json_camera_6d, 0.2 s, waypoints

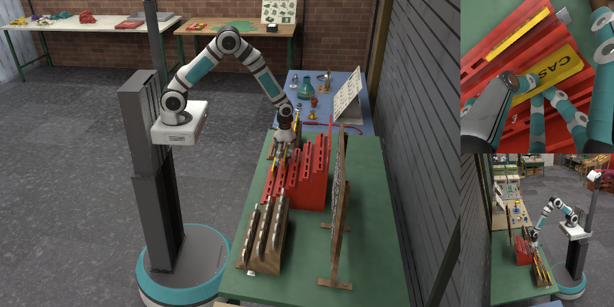R 273 2 1863, 8 85 53, 97 5 -23, 5, tips 0 -10 146, 90 -29 145, 6 9 146, -6 9 146, -90 -29 145. Base. Camera 1144, -5 -84 -54
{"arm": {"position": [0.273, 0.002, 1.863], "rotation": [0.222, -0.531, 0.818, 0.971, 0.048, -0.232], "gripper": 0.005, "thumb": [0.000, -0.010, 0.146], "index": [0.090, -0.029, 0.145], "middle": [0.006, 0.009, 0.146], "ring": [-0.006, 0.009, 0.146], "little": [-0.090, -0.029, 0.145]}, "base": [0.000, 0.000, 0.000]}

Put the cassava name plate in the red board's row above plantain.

{"arm": {"position": [0.272, 0.007, 1.866], "rotation": [0.222, -0.532, 0.818, 0.971, 0.047, -0.233], "gripper": 0.000, "thumb": [0.000, 0.004, 0.138], "index": [0.089, -0.029, 0.145], "middle": [0.000, -0.002, 0.139], "ring": [0.000, -0.001, 0.140], "little": [-0.090, -0.030, 0.145]}, "base": [0.000, 0.000, 0.000]}
